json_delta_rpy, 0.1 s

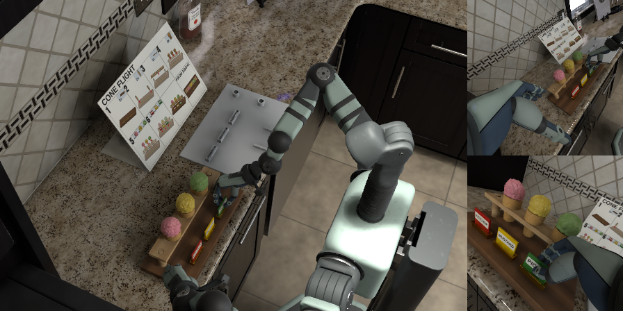R 464 -8 72, 6 44 -90, 98 16 15, 10, tips 13 27 104, 17 51 105, 3 49 104, -11 46 102. L 382 331 258, -14 -39 -91, -94 33 0, 81, tips 13 10 103, 18 -89 104, 3 -90 105, -11 -90 102. Base. Camera 64 819 1506, 25 -56 -79, -90 -43 2

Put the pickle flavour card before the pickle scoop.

{"right": {"position": {"x": 0.9, "y": -0.4, "z": 1.3}, "grip": 0.17, "index": {"index_x": 0.0, "index_y": 1.6, "index_z": 0.0}, "middle": {"middle_x": 0.0, "middle_y": 1.9, "middle_z": 1.0}, "ring": {"ring_x": 0.0, "ring_y": 2.9, "ring_z": 0.0}}}
